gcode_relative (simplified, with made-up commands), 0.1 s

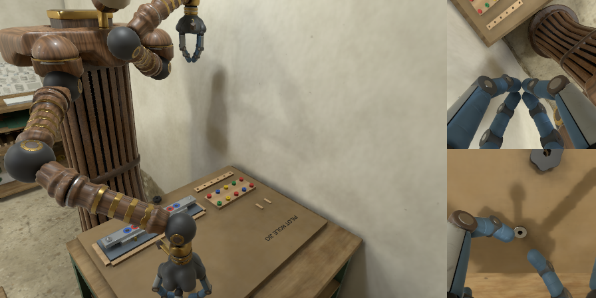R 779 -371 59, -1 0 -100, 83 55 0, 34, tips 0 -27 163, 146 0 157, 0 26 163, -146 0 158. L 290 252 621, 0 0 -100, 0 -100 0, 10, tips 0 14 179, 14 0 178, 0 -15 179, -14 0 178. Base. Camera 1169 -782 867, -49 74 -46, 82 57 4

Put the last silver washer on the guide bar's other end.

T1 G91 G1 X0.0 Y0.0 Z0.0 A0.0 B0.0 C0.0 S33.6
T2 G91 G1 X-0.4 Y-0.1 Z0.1 A0.0 B0.0 C0.0 S9.8
